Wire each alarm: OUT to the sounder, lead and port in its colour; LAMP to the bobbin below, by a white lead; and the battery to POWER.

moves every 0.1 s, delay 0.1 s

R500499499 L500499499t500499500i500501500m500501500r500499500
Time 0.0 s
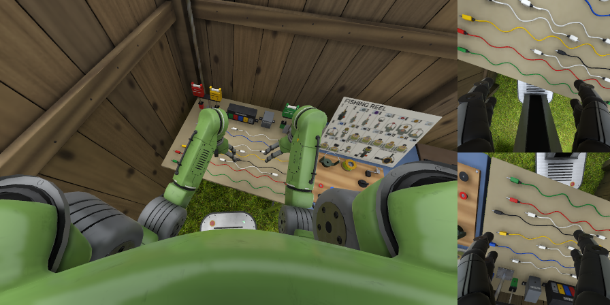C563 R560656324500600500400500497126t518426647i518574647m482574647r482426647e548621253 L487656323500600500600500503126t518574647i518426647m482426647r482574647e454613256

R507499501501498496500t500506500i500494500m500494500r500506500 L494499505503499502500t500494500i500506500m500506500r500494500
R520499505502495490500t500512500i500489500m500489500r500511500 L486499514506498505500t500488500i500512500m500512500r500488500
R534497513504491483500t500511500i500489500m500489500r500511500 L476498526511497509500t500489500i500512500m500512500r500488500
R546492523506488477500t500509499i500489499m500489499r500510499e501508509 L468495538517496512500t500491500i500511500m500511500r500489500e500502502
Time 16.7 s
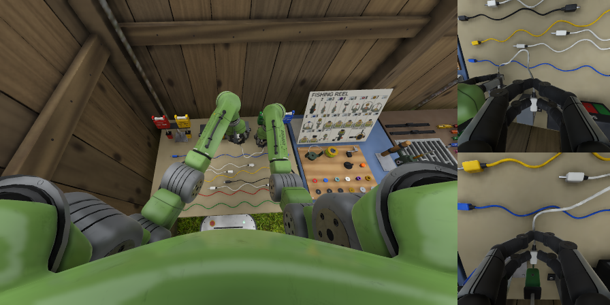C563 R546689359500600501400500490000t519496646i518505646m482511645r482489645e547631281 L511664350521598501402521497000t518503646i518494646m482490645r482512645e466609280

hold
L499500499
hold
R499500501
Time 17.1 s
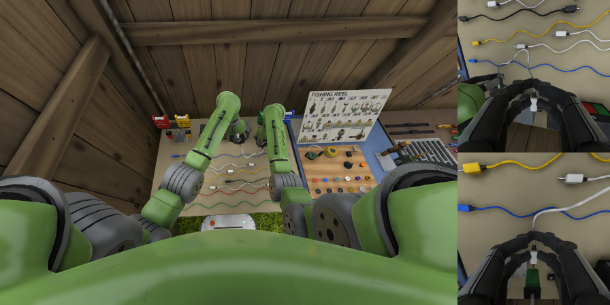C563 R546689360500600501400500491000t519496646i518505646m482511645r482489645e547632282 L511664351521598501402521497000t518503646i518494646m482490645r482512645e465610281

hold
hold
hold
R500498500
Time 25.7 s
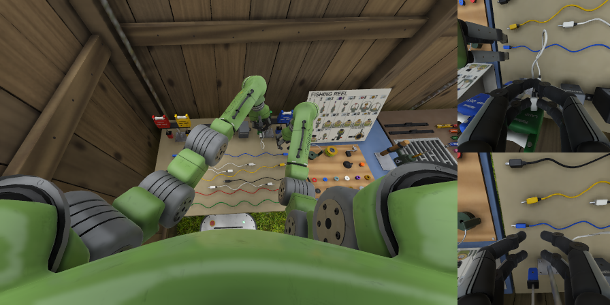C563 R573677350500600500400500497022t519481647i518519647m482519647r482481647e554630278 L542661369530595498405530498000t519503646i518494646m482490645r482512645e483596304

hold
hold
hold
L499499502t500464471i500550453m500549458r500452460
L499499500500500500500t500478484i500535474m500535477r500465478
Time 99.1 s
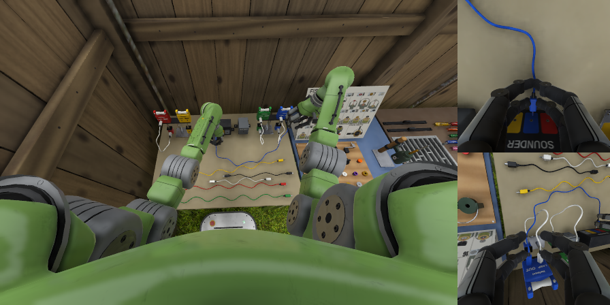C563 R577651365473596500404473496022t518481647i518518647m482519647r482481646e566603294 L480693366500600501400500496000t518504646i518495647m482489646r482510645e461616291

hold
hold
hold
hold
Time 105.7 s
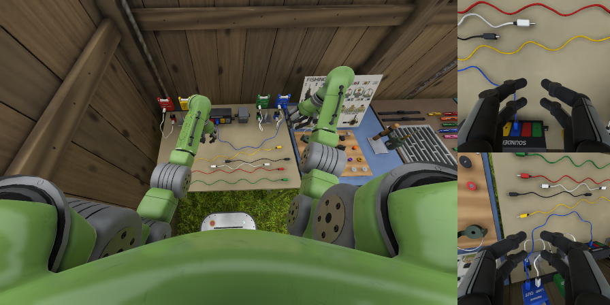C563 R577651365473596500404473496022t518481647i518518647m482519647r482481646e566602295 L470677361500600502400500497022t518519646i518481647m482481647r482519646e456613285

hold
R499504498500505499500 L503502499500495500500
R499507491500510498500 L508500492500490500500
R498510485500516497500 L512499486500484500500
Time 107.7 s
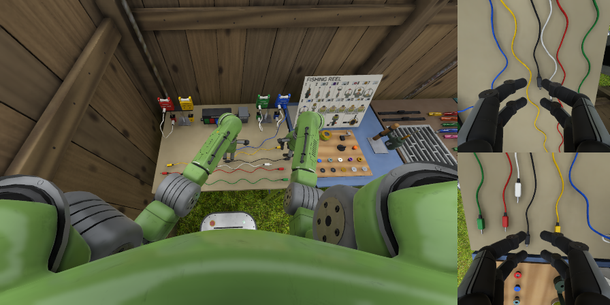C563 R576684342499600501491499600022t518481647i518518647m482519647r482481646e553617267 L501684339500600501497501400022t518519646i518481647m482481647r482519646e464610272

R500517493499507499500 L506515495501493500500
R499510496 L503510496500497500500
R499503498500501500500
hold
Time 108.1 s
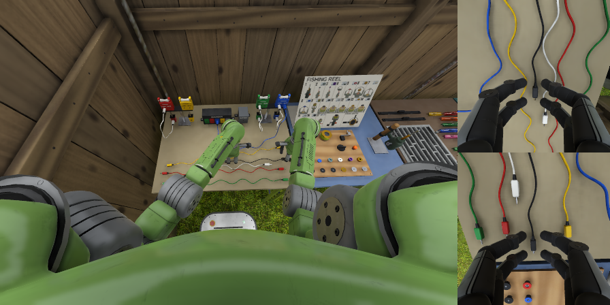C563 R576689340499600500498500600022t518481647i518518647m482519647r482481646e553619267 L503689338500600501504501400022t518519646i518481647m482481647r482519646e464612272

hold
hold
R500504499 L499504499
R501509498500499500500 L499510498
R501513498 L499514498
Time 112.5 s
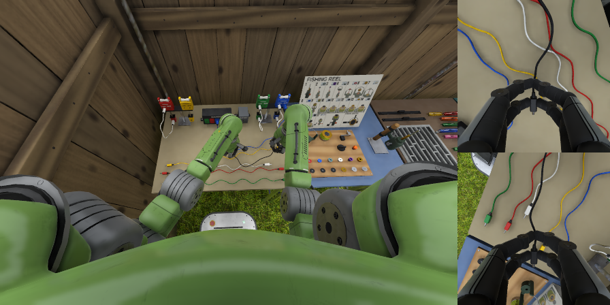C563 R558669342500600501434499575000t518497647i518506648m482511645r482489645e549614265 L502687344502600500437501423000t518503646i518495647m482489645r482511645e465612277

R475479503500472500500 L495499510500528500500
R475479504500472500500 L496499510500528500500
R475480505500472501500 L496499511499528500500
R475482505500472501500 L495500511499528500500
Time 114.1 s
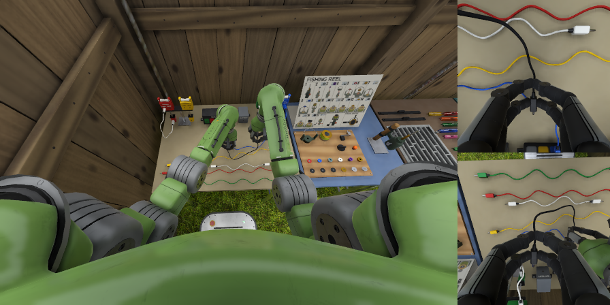C563 R534655348499600501400499497000t518497647i518506648m482511645r482489645e544610273 L498689356500600497400500499000t518503646i518495647m482489645r482511645e467613288

B518499500
B531498500
L500502504499500500500 B540498501
L500504505 B545498501
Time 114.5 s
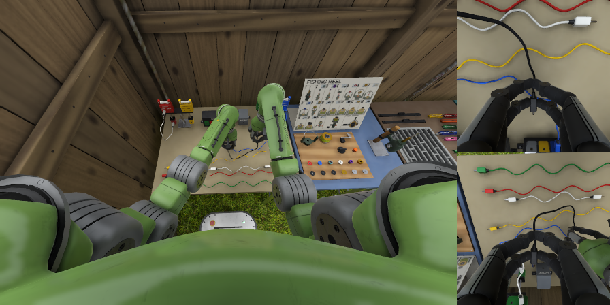C563 R534655349499600501400499497000t518497647i518506648m482511645r482489645e544610278 L498689358500600498400500499000t518503646i518495647m482489645r482511645e468613294

B545498501
B539498500
B529498500
B516499500
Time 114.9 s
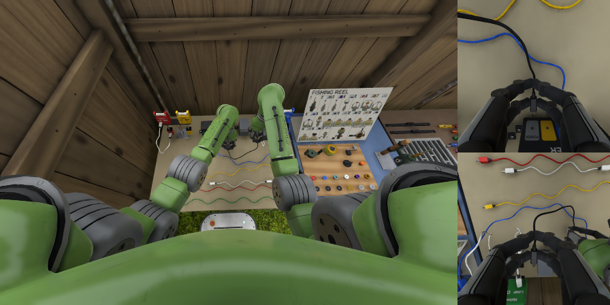C563 R534656347499600500400499497000t518497647i518506648m482511645r482489645e544609271 L498690355500600496400500499000t518503646i518495647m482489645r482511645e468612286

hold
hold
hold
hold
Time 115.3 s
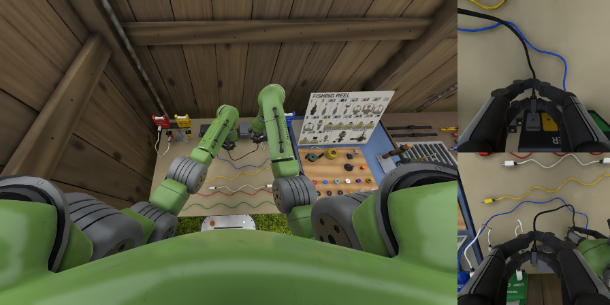C563 R534655347499600501400499497000t518497647i518506648m482511645r482489645e544610273 L498689356500600497400500499000t518503646i518495647m482489645r482511645e467613288

hold
hold
hold
hold
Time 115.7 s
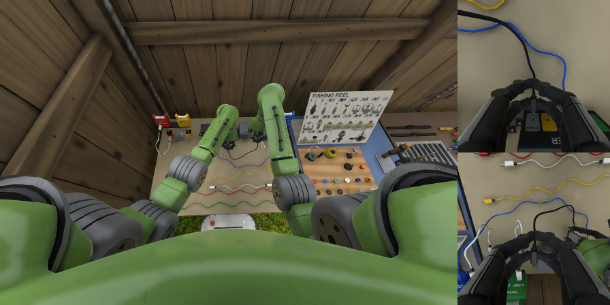C563 R534656348499600500400499497000t518497647i518506648m482511645r482489645e544610272 L498690356500600496400500499000t518503646i518495647m482489645r482511645e468612288

hold
hold
hold
hold
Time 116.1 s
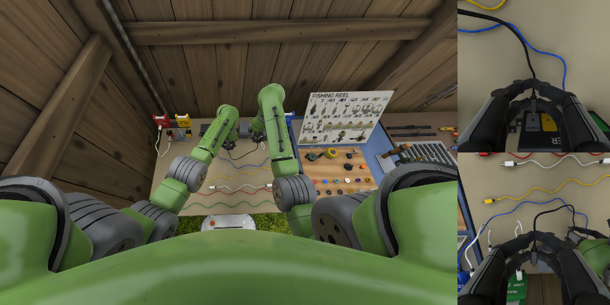C563 R534655348499600501400499497000t518497647i518506648m482511645r482489645e544610273 L498689356500600497400500499000t518503646i518495647m482489645r482511645e468613289

hold
hold
L499499499
L500501501
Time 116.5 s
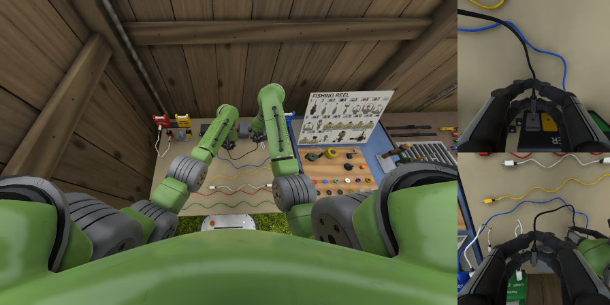C563 R534656348499600500400499497000t518497647i518506648m482511645r482489645e544610272 L498690356500600496400500499000t518503646i518495647m482489645r482511645e468612288

L500502502
L500502503499500500500
L500502504
L500502504
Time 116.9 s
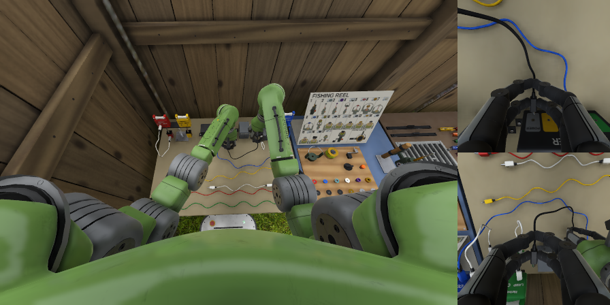C563 R534655348499600501400499497000t518497647i518506648m482511645r482489645e544610273 L498691358500600496400500499000t518503646i518495647m482489645r482511645e468612291

L499502503
L499501502
L500501503500501500500
L500501503
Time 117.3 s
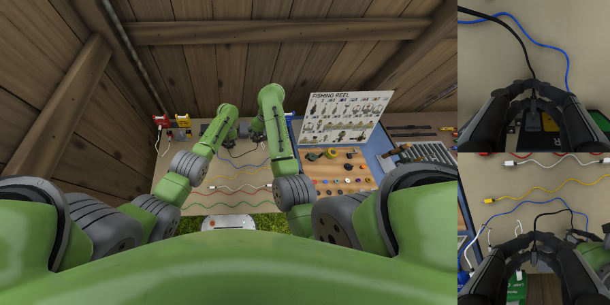C563 R534655348499600501400499497000t518497647i518506648m482511645r482489645e544610273 L498692359500600495400500499000t518503646i518495647m482489645r482511645e469611293

L499501503
L499501503
L500500503
L500498503
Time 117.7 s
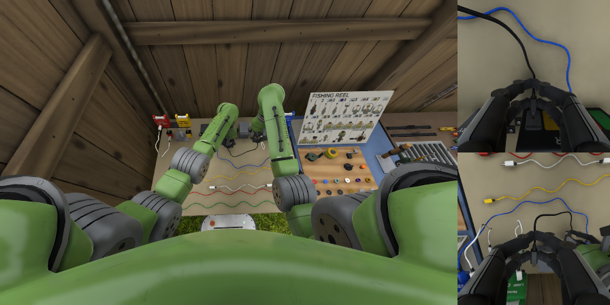C563 R534655348499600501400499497000t518497647i518506648m482511645r482489645e544610273 L498692361500600495400500500000t518503646i518495647m482489645r482511645e469611295

L499499503
L499499504
L499499504
L500498504
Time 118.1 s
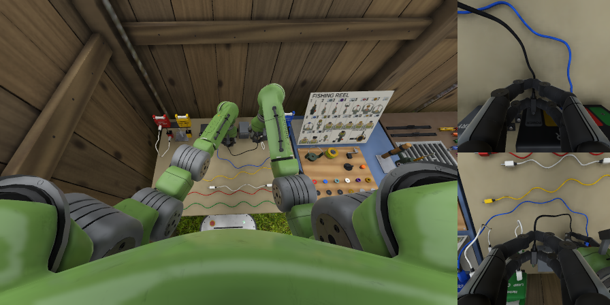C563 R534655348499600501400499497000t518497647i518506648m482511645r482489645e544610273 L498693363500600495400500500000t518503646i518495647m482489645r482511645e470610297

L500498505
L500497506
L500496507
L500496508
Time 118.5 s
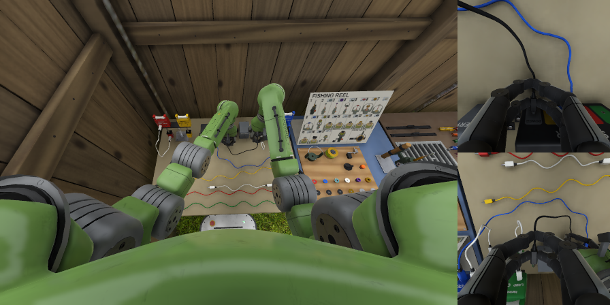C563 R534655348499600501400499497000t518497647i518506648m482511645r482489645e544610273 L498692365500600494400500500000t518503646i518495647m482489645r482511645e470609299

L500495510
L500495511
L500495512501499499500
hold
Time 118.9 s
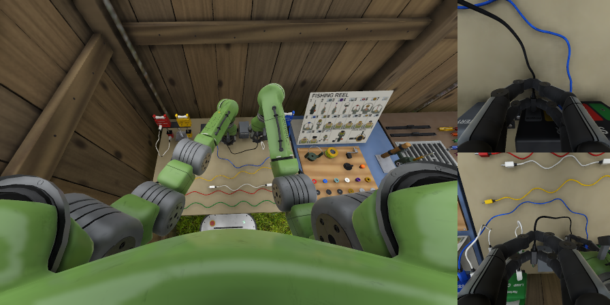C563 R534655349499600501400499497000t518497647i518506648m482511645r482489645e544610274 L498692366500600494400500500000t518503646i518495647m482489645r482511645e471607302

L500496508
L500496506
L500497503
L500497502
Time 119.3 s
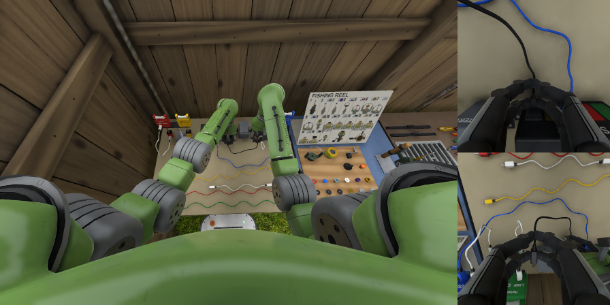C563 R534655349499600501400499497000t518497647i518506648m482511645r482489645e544610274 L498692366500600493400500499000t518503646i518495647m482489645r482511645e471608302

L500497502
L500497502
hold
hold
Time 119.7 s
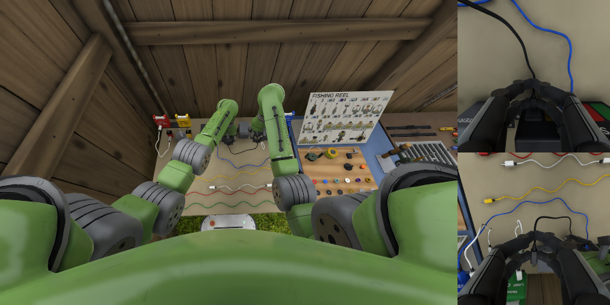C563 R534655348499600501400499497000t518497647i518506648m482511645r482489645e544610273 L498692365500600494400500499000t518503646i518495647m482489645r482511645e470608300

L500498500t501463469i500552449m500550457r500451458
L499498498t501474480i500541467m500539472r500461473
L499498498501501500500t500497495i500512491m500514493r500486493
Lt500512500i500490499m500495501r500505501
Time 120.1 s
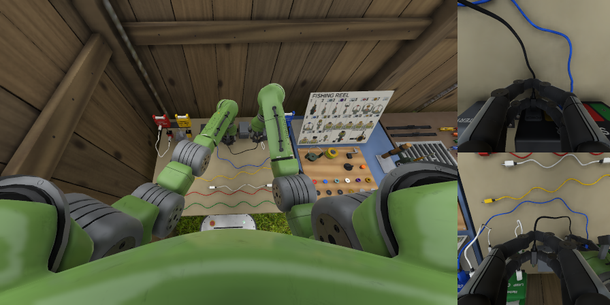C563 R534656348499600500400499497000t518497647i518506648m482511645r482489645e544610272 L498692365500600494400500500000t518505646i518495647m482489646r482511645e470609299

Lt500514501i500486500m500493501r500507501
L500498498i500485501m500493501r500507501
L500494498t500505501i500492501
R499501500 L499488497i500498500m500499500r500501500
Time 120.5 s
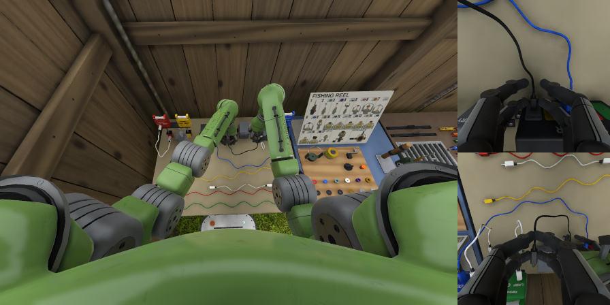C563 R534655348499600501400499497000t518497647i518506648m482511645r482489645e544610273 L498691365500600495400500500020t518518647i518482646m482482647r482518646e470608298

R498507502 L495483493501500500500r500499500
R495515505 L491479488t500501500i500499500m500499500r500501500
R492524508500499500500 L484478481502499500500m500499500r500501500
R490532511499498500500 L478478477503498500500
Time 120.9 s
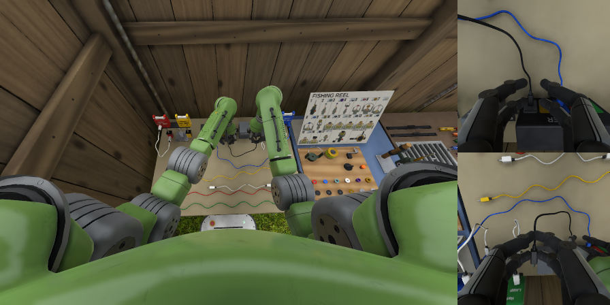C563 R532662350499600500400499496000t518497647i518506648m482511645r482489645e543612275 L494683360501600497400501499021t518518647i518481646m482481647r482519647e466609290

R488539512 L478483477503499500500
R487543512500498500500 L482487482503499500500
R488543510 L490493489
R489539508500499500500 L497498496
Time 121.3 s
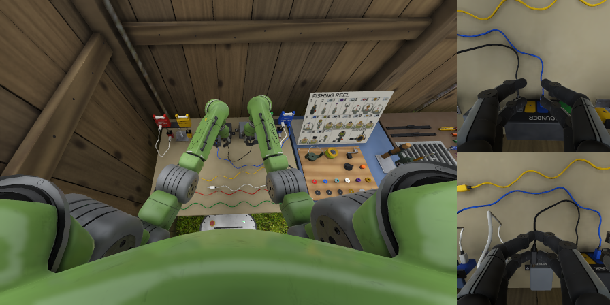C563 R527680356500600498400499494000t518497647i518506648m482511645r482489645e542618281 L487677353501600502400501498022t518519647i518481646m482481647r482519647e461612279

R490532507500499500500
R492526507
R495517507501499500500
R498510507
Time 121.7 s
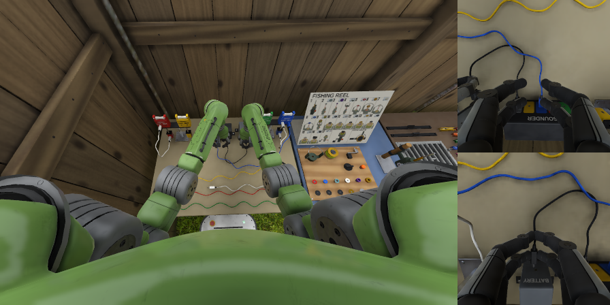C563 R524692359500600497400500492000t518497647i518506648m482511645r482489645e540620285 L487677353501600501400501498022t518519647i518481646m482481647r482519647e461611279

R499503505
hold
R500499499
hold
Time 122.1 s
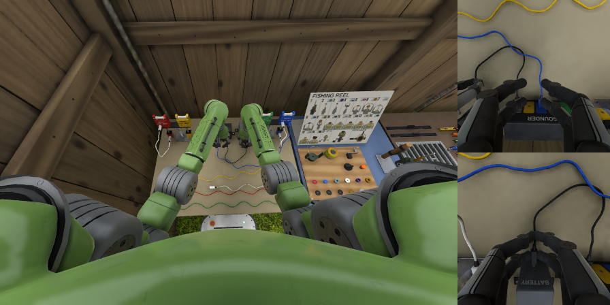C563 R524693361500600498400500492000t518497647i518506648m482511645r482489645e539620287 L487677353501600501400501498022t518519647i518481646m482481647r482519647e461611279

hold
R499499501
R498500502
R498500503499500500500
R498500503
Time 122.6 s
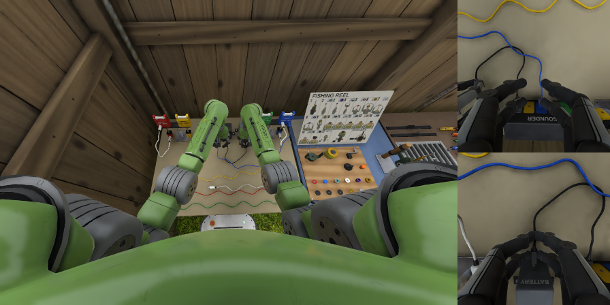C563 R523693361500600497400500492000t518497647i518506648m482511645r482489645e539620288 L487677353501600501400501498022t518519647i518481646m482481647r482519647e461611279

R499499503
R500499503
R500499503
R500499503
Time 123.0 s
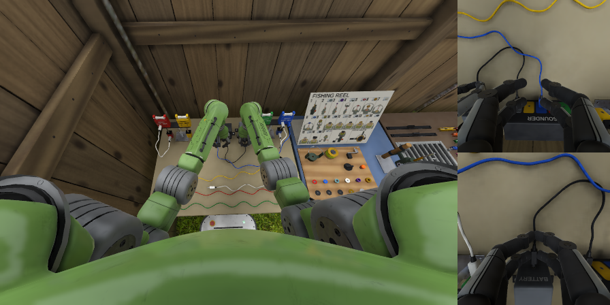C563 R523693363500600497400500492000t518497647i518506648m482511645r482489645e539619290 L487677353501600501400501498022t518519647i518481646m482481647r482519647e461611279

R500498504
R499498505
R499498506
R499497507
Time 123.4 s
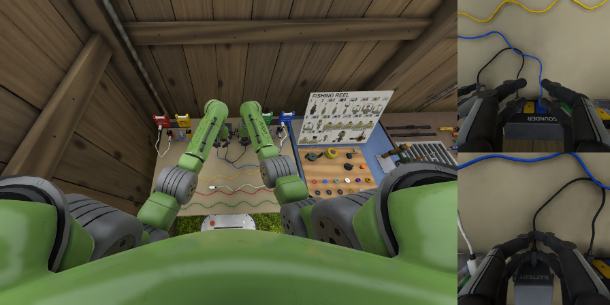C563 R523693365500600496400500492000t518497647i518506648m482511645r482489645e538618293 L487677353501600502400501498022t518519647i518481646m482481647r482519647e461611280

R499496509
R499496510
R499495511r500549457
R499494512
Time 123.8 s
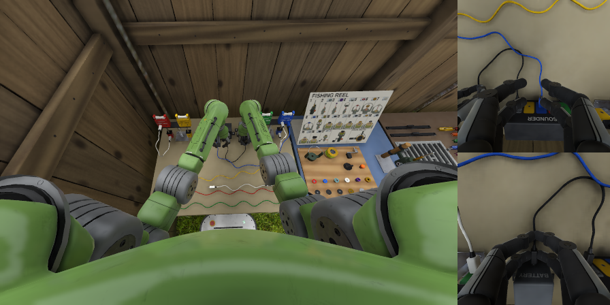C563 R523693366500600495400500492000t518497647i518506648m482511645r482489645e538617295 L487677354501600502400501498022t518519647i518481646m482481647r482519647e461611281

R499495512
hold
R499496507
R499497505
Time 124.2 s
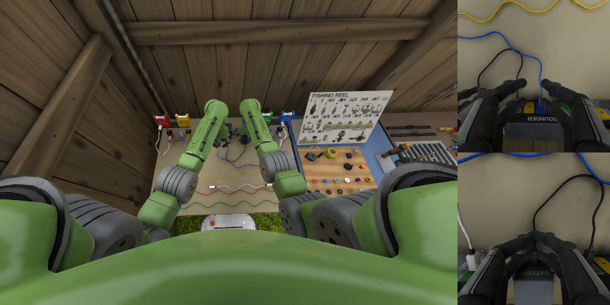C563 R523693367500600495400500492000t518497647i518506648m482511645r482489645e538617296 L487677354501600502400501498022t518519647i518481646m482481647r482519647e461611281

R499497503
R499497502
hold
hold
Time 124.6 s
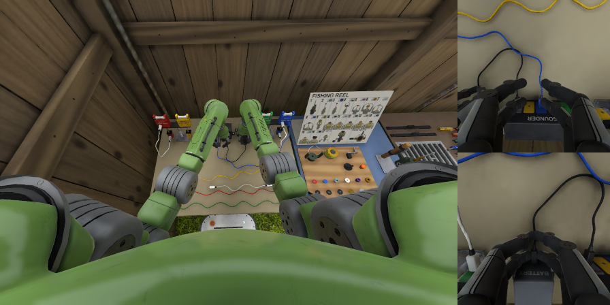C563 R523693366500600496400500492000t518497647i518506648m482511645r482489645e538617294 L487677354501600501400501498022t518519647i518481646m482481647r482519647e461611280

R500498501i500448447
R500500499t500532475i500454459m500456466r500543467
Rt500511491i500478485m500477488r500522489
Rt500490499i500505497m500501500r500499500
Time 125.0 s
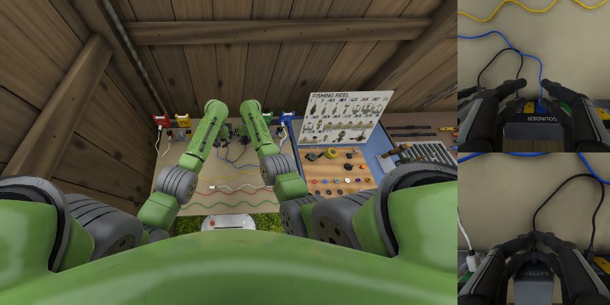C563 R523693366500600497400500492000t518497647i518506648m482511645r482489645e538618293 L487677353501600501400501498022t518519647i518481646m482481647r482519647e461611280

Rt500486500i500512499m500506501r500493501
R500499499t500486501i500515501m500507501r500493501
R500495498t500491501m500506501r500494501
R500489497t500498501i500504501m500503501r500498501
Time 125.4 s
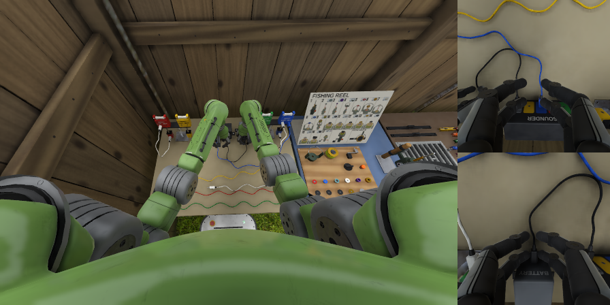C563 R523693366500600497400500492018t519482646i518516646m482517647r482483646e538618293 L487677353501600501400501498022t518519647i518481646m482481647r482519647e461611279

R500482496t500501500m500500499
R501475496t500499500i500501500m500501500r500499500
R503469496t500499500i500501500
R504464496i500501500m500501500
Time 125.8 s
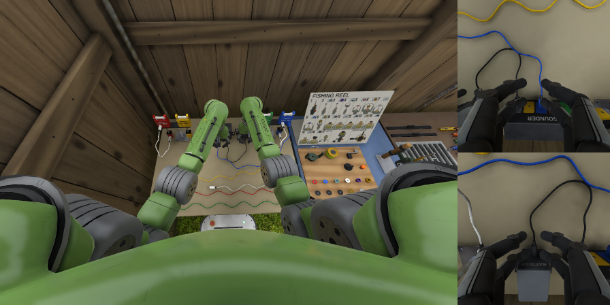C563 R523684364500600497400500492022t519481647i518519647m482518646r482482647e539615290 L487677353501600501400501498022t518519647i518481646m482481647r482519647e461611279

R505457496
R509453495500501500500
R519453492500502500500
R529458487501502500500
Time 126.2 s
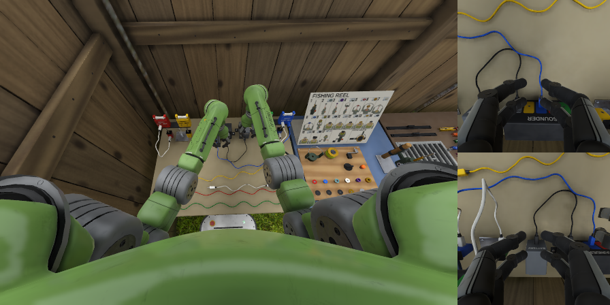C563 R527666363500600498400499493023t519481647i518520647m482519646r482481647e541609287 L487677353501600501400501498022t518519647i518481646m482481647r482519647e461611279

R536467484501502500500
R538477483501502500500
R532487486501502500500e511500488
R523494490500502500500e507502492
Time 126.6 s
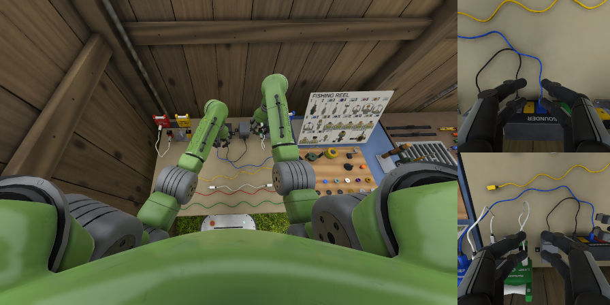C563 R542653357499600501400499496023t519481647i518519647m482519646r482481647e546607280 L487677353501600501400501498022t518519647i518481646m482481647r482519647e461611279

R512497494e504501497
hold
R500500499
hold
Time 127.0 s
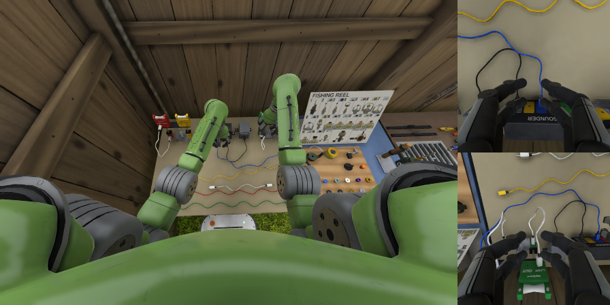C563 R546652355499600501400499498023t519481647i518520647m482519646r482481647e547607279 L487677353501600501400501498022t518519647i518481646m482481647r482519647e461611279

B499500500
B492501499
B480502498
B474502497
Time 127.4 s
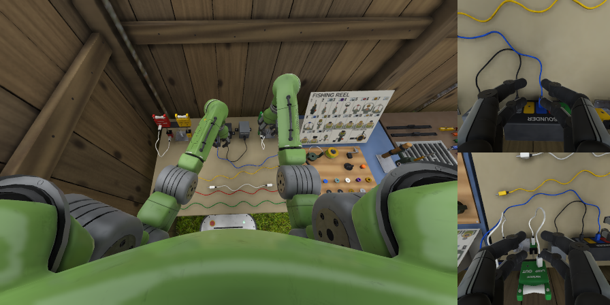C563 R546652354499600500400499497023t519481647i518519647m482519646r482481647e547607276 L487677352501600501400501498022t518519647i518481646m482481647r482519647e461611276

B479501498
hold
hold
hold
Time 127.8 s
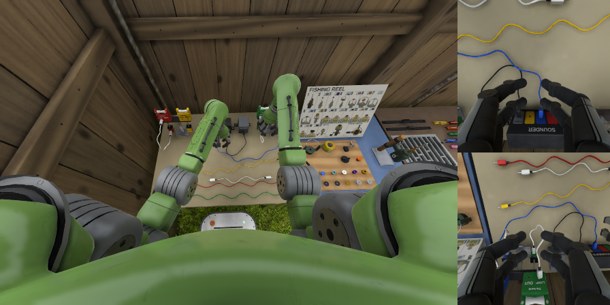C562 R546651357499600501400499498023t519481647i518520647m482519646r482481647e547607284 L487676355501600502400501498022t518519647i518481646m482481647r482519647e461612284

hold
hold
hold
hold
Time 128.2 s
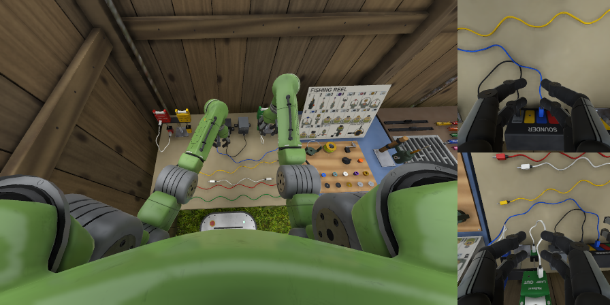C563 R546652354499600500400499497023t519481647i518519647m482519646r482481647e547607277 L487677352501600501400501498022t518519647i518481646m482481647r482519647e461611277

hold
hold
hold
R499505499500505500500 L500501496500495500500
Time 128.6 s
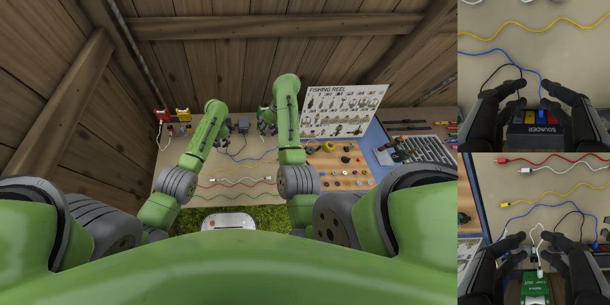C563 R546652356499600500400499498023t519481647i518519647m482519646r482481647e547607281 L487677354501600502400501498022t518519647i518481646m482481647r482519647e461611281

R499508493500512500500 L499501488500490500500
R498509486500519500500 L499501480500484500500
R498507483500524500500 L499501476500479500500
R498505481500527500500e500505485 L498501474500476499500
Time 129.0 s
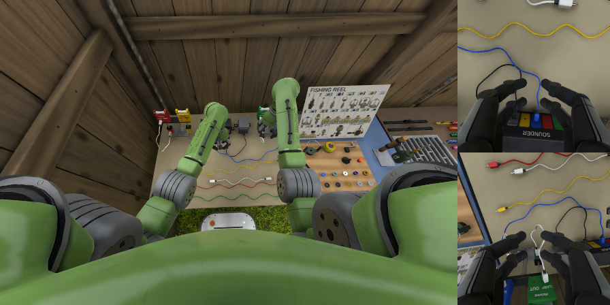C563 R546655351499600500402499518023t519481647i518520647m482519646r482481647e547608274 L487678347500600501402501480022t518519647i518481646m482481647r482519647e459612272

R498504481500528500500e500508484 L498501475500474499500
R498504480500529500500e500509482 L498501476500474500500
R499503478499530500500e500508481 L498500476500474500500e497499489
R499504475499529500500e500506478 L498501476499474499500e493505480
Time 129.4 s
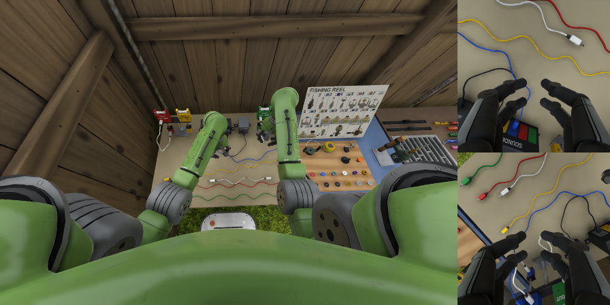C563 R545658344499600501418499557023t519481647i518520647m482519646r482481647e547612267 L486679338500600502417501445022t518519647i518481646m482481647r482519647e457612264

R499504473500529500500e500505476 L498500476500474499500e493508480
R500503471500529500500e501504474 L497500475500474500500e493507480
R501504469499529500500e501506473 L497500475499474500500e493507481
R501509467499529501500e501508469 L497500477499474499500
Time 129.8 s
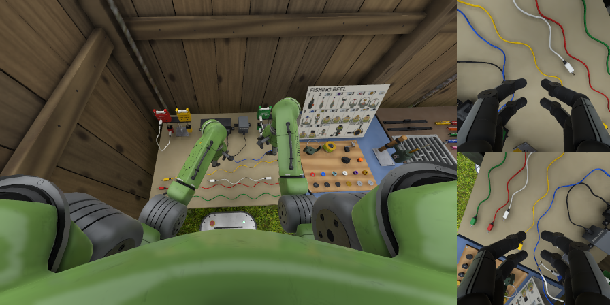C563 R545658332500600501450499587023t519481647i518519647m482519646r482481647e547613255 L485678327500600502444502417022t518519647i518481646m482481647r482519647e453614255

R501517465499528501500 L497501478500474499500
R502533467499524500500 L496504477500474500500
R502547471500518500500 L496508476499475500500
R501548478500512500500 L496513477499479500500
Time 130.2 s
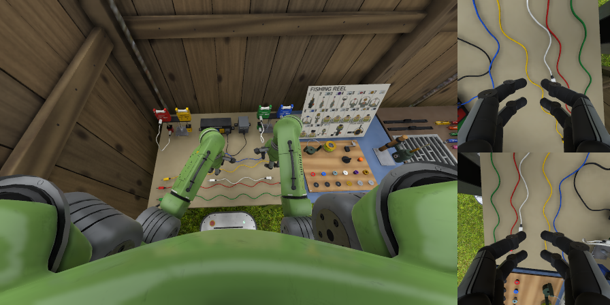C563 R546669319499600500486500599023t519481647i518520647m482519646r482481647e548617241 L484678318500600502480502402022t518519647i518481646m482481647r482519647e450612247

R501541484500507500500 L496519480500483500500
R501532489500504500500 L497520485500488500500
R500522493 L497516490500493500500
R500511496 L499509495
